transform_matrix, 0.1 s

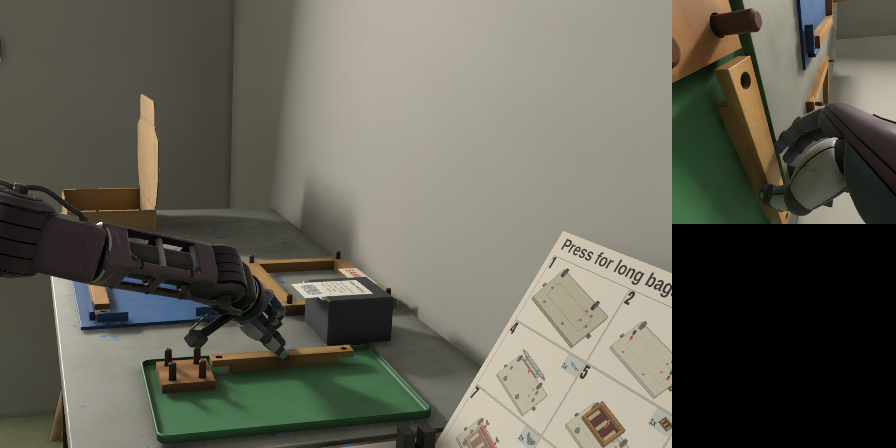R 648 -157 31, 66 6 -75, -9 100 0, 30, tips 12 18 104, 20 60 105, 5 60 105, -9 34 55, -18 33 50. Base. Camera 456 -1288 474, 23 95 -22, 97 -22 5
matrix: -0.749 -0.087 0.657 0.648 -0.067 0.996 0.056 -0.157 -0.659 -0.002 -0.752 0.031; gripper: 0.030; thumb: 0.012 0.018 0.104; index: 0.020 0.060 0.105; middle: 0.005 0.060 0.105; ring: -0.009 0.034 0.055; little: -0.018 0.033 0.050
base: 0.000 0.000 0.000

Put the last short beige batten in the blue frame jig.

matrix: -0.747 -0.085 0.659 0.652 -0.065 0.996 0.054 -0.157 -0.661 -0.003 -0.750 0.019; thumb: 0.013 0.018 0.104; little: -0.018 0.033 0.049
